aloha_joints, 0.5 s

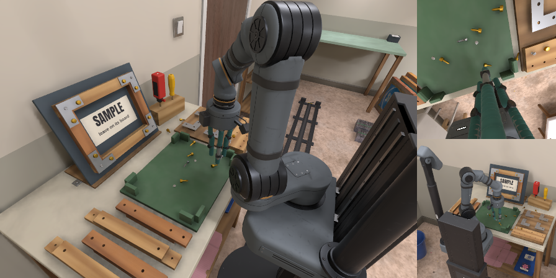R joints -50 95 0 133 -15 55 -84, 323 -43 73, 0 0 -100, 42 -91 0, 35. Torso joints 700. Base. Camera 124 487 582, 32 -72 -62, -89 -46 7
[-0.876, 1.662, 0.007, 2.319, -0.256, 0.954, -1.467, 0.27, 0.700, 0.000, 0.000, 0.000]

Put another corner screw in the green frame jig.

[-0.929, 1.569, 0.026, 2.314, -0.245, 0.936, -2.009, 0.24, 0.699, 0.000, 0.000, 0.000]
